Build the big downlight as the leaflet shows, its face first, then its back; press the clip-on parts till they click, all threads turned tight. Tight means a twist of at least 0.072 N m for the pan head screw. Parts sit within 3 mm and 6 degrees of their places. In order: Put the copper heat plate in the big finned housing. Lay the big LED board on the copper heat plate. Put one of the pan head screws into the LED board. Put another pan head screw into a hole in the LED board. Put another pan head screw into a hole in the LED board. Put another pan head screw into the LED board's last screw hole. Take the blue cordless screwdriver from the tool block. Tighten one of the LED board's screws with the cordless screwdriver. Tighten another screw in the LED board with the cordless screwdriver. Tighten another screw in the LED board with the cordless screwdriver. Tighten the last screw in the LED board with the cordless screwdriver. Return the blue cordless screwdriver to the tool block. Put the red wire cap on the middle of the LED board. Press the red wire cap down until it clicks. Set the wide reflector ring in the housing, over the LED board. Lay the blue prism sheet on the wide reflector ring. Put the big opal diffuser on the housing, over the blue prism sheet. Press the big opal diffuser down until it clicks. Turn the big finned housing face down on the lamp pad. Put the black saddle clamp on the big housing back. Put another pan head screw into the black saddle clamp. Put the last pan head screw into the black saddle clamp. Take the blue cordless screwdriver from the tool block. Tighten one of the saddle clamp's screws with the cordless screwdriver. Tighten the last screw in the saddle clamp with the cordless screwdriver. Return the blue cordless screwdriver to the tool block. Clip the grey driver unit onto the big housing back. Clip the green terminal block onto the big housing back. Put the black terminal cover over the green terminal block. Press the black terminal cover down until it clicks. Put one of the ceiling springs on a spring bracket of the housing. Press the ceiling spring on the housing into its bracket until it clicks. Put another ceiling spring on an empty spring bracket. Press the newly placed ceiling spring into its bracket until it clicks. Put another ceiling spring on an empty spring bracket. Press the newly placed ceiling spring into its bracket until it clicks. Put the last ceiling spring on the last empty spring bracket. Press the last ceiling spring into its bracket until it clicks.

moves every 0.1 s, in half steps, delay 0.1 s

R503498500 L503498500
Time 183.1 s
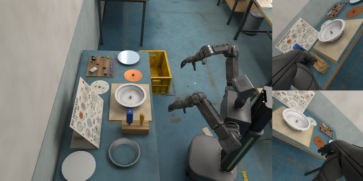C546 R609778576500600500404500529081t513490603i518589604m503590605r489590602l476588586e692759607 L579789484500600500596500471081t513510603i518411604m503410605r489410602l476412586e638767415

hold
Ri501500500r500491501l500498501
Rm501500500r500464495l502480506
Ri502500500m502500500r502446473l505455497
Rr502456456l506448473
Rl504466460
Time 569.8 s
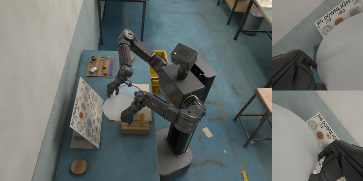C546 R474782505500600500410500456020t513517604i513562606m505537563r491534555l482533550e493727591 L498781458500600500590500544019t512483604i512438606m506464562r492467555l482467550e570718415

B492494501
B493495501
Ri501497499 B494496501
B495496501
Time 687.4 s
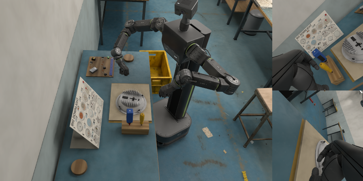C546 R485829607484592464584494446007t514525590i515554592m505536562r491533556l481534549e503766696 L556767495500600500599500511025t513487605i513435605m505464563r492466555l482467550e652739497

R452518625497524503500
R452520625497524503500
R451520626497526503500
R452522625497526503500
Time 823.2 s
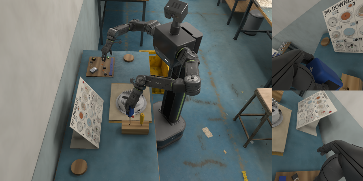C546 R454800625500600500444500417081t513490603i520589605m505589605r492534555l482533550e509771704 L502783484500600500560500580036t512484604i520436605m504436605r491464547l482465543e588724479

R483444506497492503500t500516501i500488500m500488500e476446510 L503474506500508500500
R473418507494488503500t500513500m500488500e467430510 L503472517500524500500
R466396506494486503500t500513500i500493499m500488500 L506476528501538501500
R463382503494484503500t500514500i500489500m500488500 L509480540501546501500
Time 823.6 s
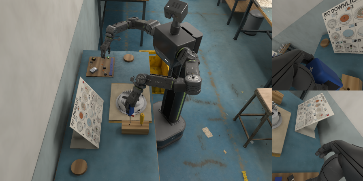C546 R450790625499600498448498414054t513508604i520575605m505575605r492534555l482533550e504762705 L502780485500600500566500575036t511484604i520436605m504436605r491464547l482465543e590722479

R466384492494482503500t500513500i500487500m500488500e456412496 L509484545501548501500t504468489
R473400473493484504500t500510500i500488500m500488500e453438482 L507486547501548501500
R490436456493484504500t500509500i500488500m500488500e455486466 L507488547501546501500
R515494442493484504500t500508500i500488500m500488500e469526466 L507490547501548501500
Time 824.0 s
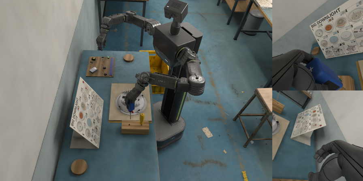C546 R444772623498600495457495410025t513523604i520561605m505560605r492534555l482533550e496751703 L503778492500600500584500554036t512484604i520436605m504436605r491464547l482465543e594723478

R538548433493482504500t500502500i500489500m500495500e484544473 L507492549500548500500
R552584433492482503500t500503500i500494500m500495500 L507492549500550500500
R561596439492482503500t500502499i500499499m500498499 L509492551501550501500
R565600443492482503500t500503499i500500499m500497499r500500499l500500499 L509492551501550501500
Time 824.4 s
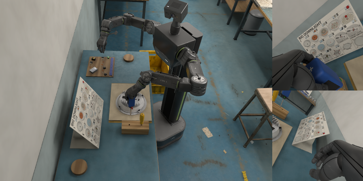C546 R450780612497600491466491406010t513528605i520549605m505551606r492534555l482533550e495759699 L504777500500600500596500528036t512484604i520436605m504436605r491464547l482465543e597723478

R566600445492482503500t500502500i500499500m500498500r499500500l500500501 L509494551503548500500
R568600446493482501500t500501500m500499500l501500500 L507494549503548500500e496498501
R569600448493482501500r500500499l501500499 L507496549503550500500e492494503
R573600449493482501500t500499500r500500501l501500500 L506496551501550501500
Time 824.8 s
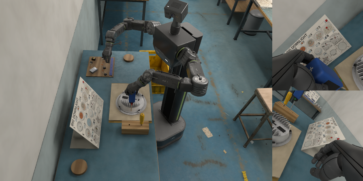C546 R460797602497599487476486404006t513530604i520549605m505549605r491534555l482533550e497769697 L505776509500600501600500500036t512484604i520436605m504436605r491464547l482465543e597723478

R575598450492482503500t500500501l500500501 L507496552500550500500t505467489m500515496
R578594450492482503500l500500501 L507496552500550500500
R581590450493482501500 L509496551501550499500
R585588449492482500500 L509498551503550500500
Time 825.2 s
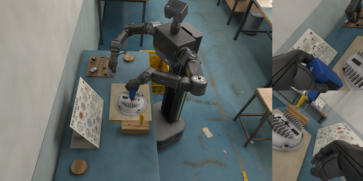C546 R473814593497598482487482403006t513530605i520549605m505548605r491534556l482533550e502781693 L506776517500600501596500471036t513484604i520436605m505436605r491464547l482465543e595723478

R588584449492482500500 L509500551503550500500
R593580449492482500500 L506500551503548500500
R596570452493482501500 L506500551501548499500
R596556455494484500500 L506500551500548500500
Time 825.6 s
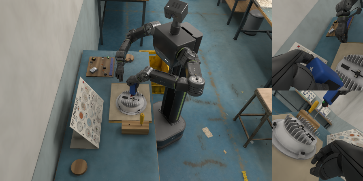C546 R487829584499597478497478403006t513530605i520549605m505548605r491534556l482533550e509791687 L507776526501600501583500445036t513484604i520436605m505436605r491464547l482465543e590725478

R586542462494486500500 L509502551500550500500e462506504
R568528472496490499500 L507502552501550499500e458504506
R547516482497492500500 L509504551501550499500e456506507
R527506490 L506506551501550499500e452510509
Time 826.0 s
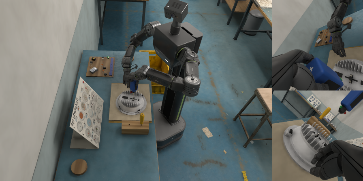C546 R501836577501597475505475403006t513530605i520549605m505548605r491534556l482533550e514797683 L508777534502600501564500423036t513484604i520436605m505436605r491464547l482465543e584725479

L506508551500550500500e452514509
L507510549501548501500e448518513
L507514547501548499500e452516511
L507518541501548499500e449520514
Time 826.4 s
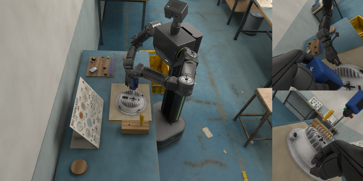C546 R503836576501597475506475403006t513530605i520549605m505548605r491534556l482533550e514798682 L508779542502600501539500408036t513484604i520436605m505436605r491464547l482465543e576728481

L504518533501550499500e452518514
L504518521500550500500t502468488
L503514511500544500500
L503506506500528500500
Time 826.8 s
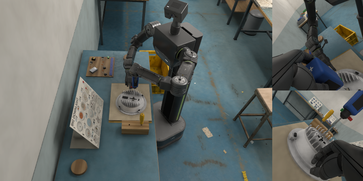C546 R503836576501597475506475403006t513530605i520549605m505548605r491534556l482533550e514798682 L509783547503600500511500401036t513484604i520436605m505436605r491464547l482465543e568731483

hold
hold
L503498500
hold
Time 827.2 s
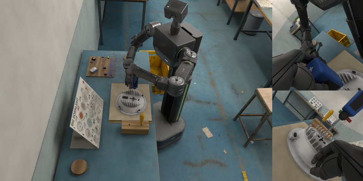C546 R503836576501597475506475403006t513530605i520549605m505548605r491534556l482533550e514798683 L509783548503600500502500400036t512484604i520436605m505435605r491464547l482465543e567732484

R501500501
R500510500
R500524500 L501498501497500500500
R500532500
R501532501
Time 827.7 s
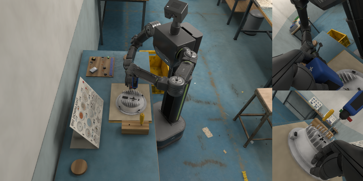C546 R503839576502597475506475403006t513530605i520549605m505548605r491534556l482533550e514798682 L509783547503600499502499400036t512484604i520436605m505435605r491464547l482465543e567732484

R501526501
R501518501
R501514501
R503510500
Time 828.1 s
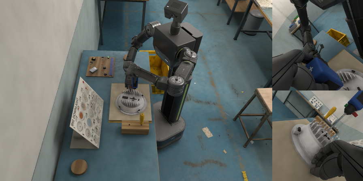C546 R503843576502597475506475403006t513530605i520549605m505548605r491534556l482533550e515799682 L509783547503600499502499400036t512484604i520436605m505435605r491464547l482465543e566732484

hold
R503506500
Rt500498500
R501506499
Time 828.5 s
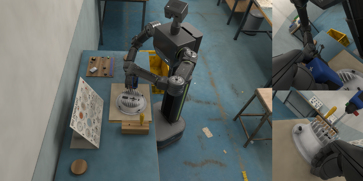C546 R503844576501597475506475403004t512531604i520548605m505548605r491534556l482533550e515799682 L509783548503600499502499400036t512484604i520436605m505435605r491464547l482465543e566732484

hold
Rt501497500m500500501
L501498499
Rm500501501 L501504499
Rt501497501 L501510499
L503512500
L503512500
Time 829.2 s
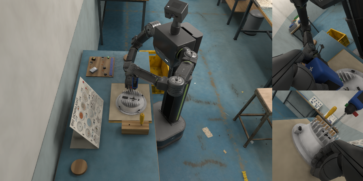C546 R503844576501597474506474404005t512530604i520548605m505547605r491534556l482533550e515799682 L509785547503600499502499400036t512484604i520436605m505435605r491464547l482465543e566733484

L503512500
Rm500502501 L503516500
Lt504468489i498518495m500515495
Rm500503502 L501510499
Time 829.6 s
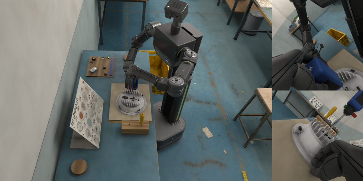C546 R503844576501597474506474404005t512531604i520548605m505548605r491534556l482533550e515799681 L509786547503600499502499400036t512484604i520436605m505436605r491464547l482465543e566733484

Rt501496502
hold
hold
hold
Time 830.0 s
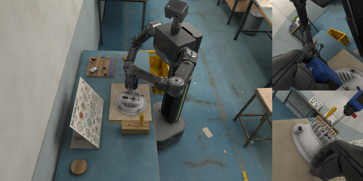C546 R503844576501597474506474404005t512531605i520549605m505548605r491534556l482533550e515799681 L509786547503600499502499400036t514485604i519436605m505436604r491464547l482465543e566733484

Rt501495501
L503510500
hold
Rt501495501m500503501
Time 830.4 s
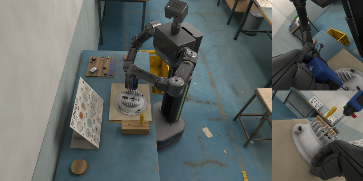C546 R503844576501597474506474404005t512531604i520549605m505548605r491534556l482533550e515799681 L509786547503600499502499400036t514485604i519436605m505436604r491464547l482465543e566733484

Rt501494501
hold
hold
hold
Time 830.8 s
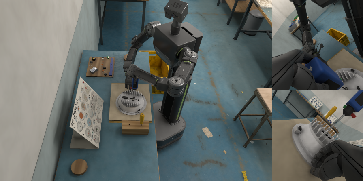C546 R503844576501597474506474404005t512531604i520549605m505548605r491534556l482533550e515799681 L509786547503600499502499400036t514485604i519436605m505436604r491464547l482465543e566733484

Lt501467489
hold
Rt501494502 L501510499
hold
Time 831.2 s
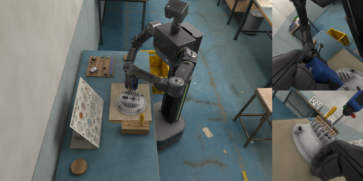C546 R503844576501597474506474404005t512531604i520549605m505548605r491534556l482533550e515799681 L509786547503600499502499400036t513485604i519436605m505436604r491464547l482465543e566734484

Rt501493502
Rm501503502
hold
hold
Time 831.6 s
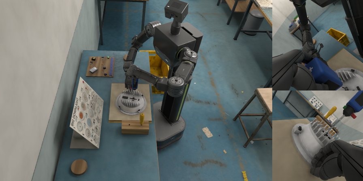C546 R503843576501597474506474404005t513531605i520549605m505549605r491534556l482533550e515799681 L509786547503600499502499400036t512485604i519436605m505436604r491464547l482465543e566734484

L503510500
L503510500
Rt501492501
hold
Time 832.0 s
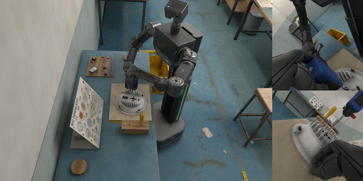C546 R503843576501597474506474404005t513531605i520549605m506548606r491534556l482533550e515799681 L509787547503600499502499400036t512485604i519436605m505436604r491464547l482465543e566734484

hold
Rm500504501
Rt500493501 L503510500
L503510500
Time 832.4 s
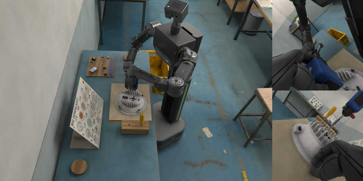C546 R503843576501597474506474404006t513530604i520549605m506548605r491534556l482533550e515799681 L509787547503600499502499400036t512485604i519437605m505436604r491464547l482465543e566734484

hold
hold
Rt500494502 L501508499
hold
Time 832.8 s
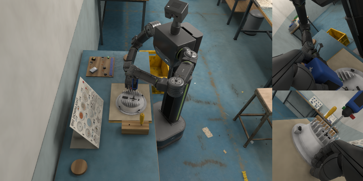C546 R503844576501597474506474404006t513529604i520549605m505549605r491534556l482533550e515799681 L509787547503600499502499400036t512485604i519437605m505436605r491464547l482465543e566734484

L503508500
Rm500503501
L503510500
Li500517496m500512497
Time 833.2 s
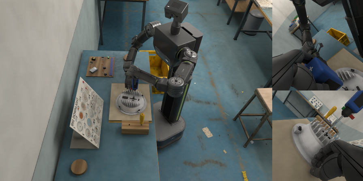C546 R503844576501597474506474404006t513530604i520549605m505549605r491534556l482533550e515799681 L509787547503600499503499400036t516485604i519436605m504438604r491464547l482465543e566734484

hold
Rt500493502 Lt492466488m501508498
hold
Lt483467488i501518496m501505499
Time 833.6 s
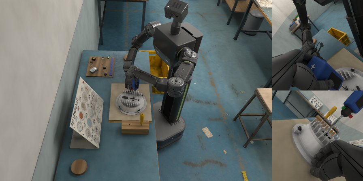C546 R503843576501597474506474404006t513530605i520549605m505549605r491534556l482533550e515799681 L509788547503600499504499400033t527485604i518436605m504442603r491464547l482465543e567734484

Lt481467488
Rt499493501 Lt480466487
L504504501
Rm500502501 L503500500499502499500
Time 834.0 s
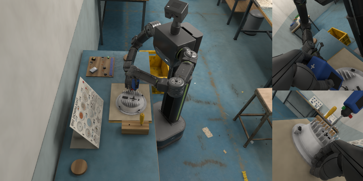C546 R503843576501597474506474404006t513530605i520549605m505549605r491534556l482533550e515799681 L509788547503600499505499400034t526484604i517435605m504441604r491464547l482465543e567734484

L504500501499490499500
Rt499494502 L504500501500476500500
L504500501500466500500t482467487i502519496m502507498
L504500501500462500500
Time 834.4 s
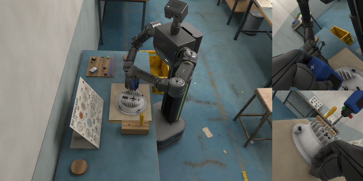C546 R503843576501597474506474404006t513530605i520549605m505549605r491534556l482533550e515799682 L509787547503600499515499401035t521484604i518435605m504439605r491464547l482465543e570733483

Rt499494501 L504500501500460500500m502510497e524482493
Rt499493501 L503500503500460500500
Rm500501501 L503500503500458500500t489467487i500517496
Rt499494501 L501500501500458500500
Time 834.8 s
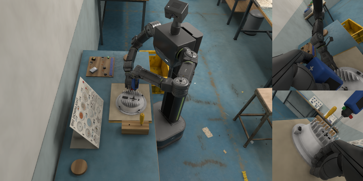C546 R503843576501597474506474404006t513530605i520549605m505549605r491534556l482533550e515799682 L509787547503600500539499408036t513485604i521436605m506436605r491464547l482465543e574730481

L501498501500458500500t493468488i499516497m500513497
L501498501500460500500
L501498501500466500500t498469489i498514497m499515496e506476503
L501496501499470501500
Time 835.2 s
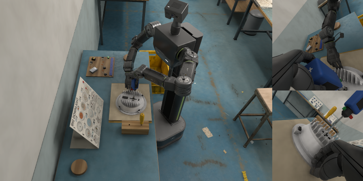C546 R503843576501597474506474404006t513530605i520549605m505549606r491534556l482533550e515799682 L510787547503600501562499421035t506484603i523438605m508435605r491464547l482465543e577727481

Rt499494501 L501494501499472501500t502469489
Rm501502501 L500492500499474501500t504468489
L500490500499478501500
L500492500499484501500t506468489
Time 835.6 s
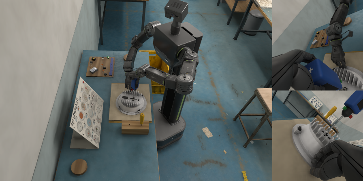C546 R503843576501597474506474404006t513530605i520549605m505549606r491534556l482533550e515799681 L510787547503600502574499432035t505484603i523438605m508435605r491464547l482465543e577724481

L501494501
Rm500502500 Lt508468489i497513497m497516495
Rt498494500
hold
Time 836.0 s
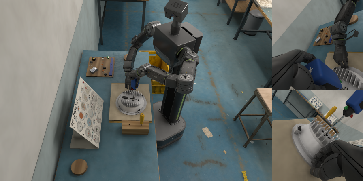C546 R503843576501597474506474404006t513530605i520549605m506549605r491534556l482533550e515799681 L509786547503600502577499436036t507484604i522437605m507435605r491464547l482465543e578723481

Lt508468489i497514496
hold
Rt498496501 L501492499499504499500
L500482497499510499500t507468489i498516496
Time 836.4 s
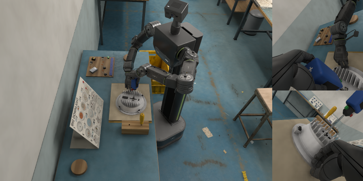C546 R503844576501597474506474404007t513529604i520549605m505548605r491534556l482533550e515799681 L510786547503600502577499436036t510484604i521436605m506435605r491464547l482465543e578723481

R501506501500500500500t499497502m500502502 L499478493500522500500
L499482493500534500500
L499490490500544500500
Rm500502501 L499494490500548500500
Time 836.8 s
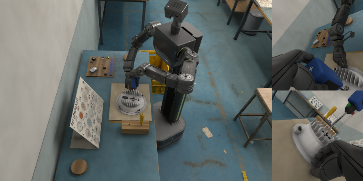C546 R503843576501597474506474404006t513530604i520549605m505549605r491534556l482533550e515799682 L509783546503600500568498426036t512485604i521436605m506436605r491464547l482465543e578724481

L497496489500550500500t506467488m499514495
L497496489500550500500e479520504
L497496489500550500500e479516504
L497496489500550500500e473516507
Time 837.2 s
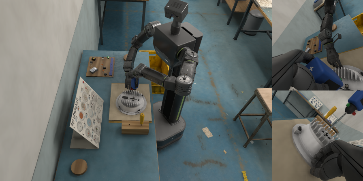C546 R503843576501597474506474404006t513530605i520549605m505549606r491534556l482533550e515799682 L509783544503600499544498410036t514485604i521436605m506436605r491464547l482465543e575728481

L497496489500550500500e473516507
L497498489501550499500e467516510
L499498490501544499500
L499502493499536499500
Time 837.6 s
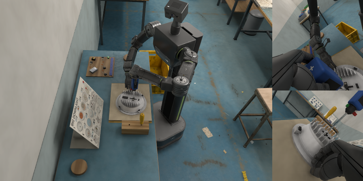C546 R503843576501597474506474404006t513530605i520549605m505549606r491534556l482533550e515799682 L508783542503600499516498401036t515485604i521436605m505436605r491464547l482465543e570731482

L500502494499524499500
Rm500502500 Lt502467488m499513496
L501500499500504500500
hold
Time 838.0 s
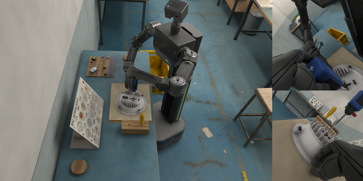C546 R503843576501597474506474404006t513530605i520549605m505549605r491534556l482533550e515799682 L508783541504600498502498400036t515485604i521436605m505436605r491464547l482465543e568732483

hold
hold
L503500503
Rm500501501 L504506504
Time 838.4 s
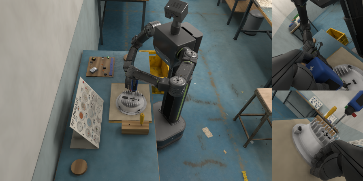C546 R503843576501597474506474404006t513530605i520549605m505549605r491534556l482533550e515799682 L508784541504600498502498400036t514485604i521436605m505436605r491464547l482465543e568732483

L506510506
Rt499495501 L506512503
L504514501
L503514500
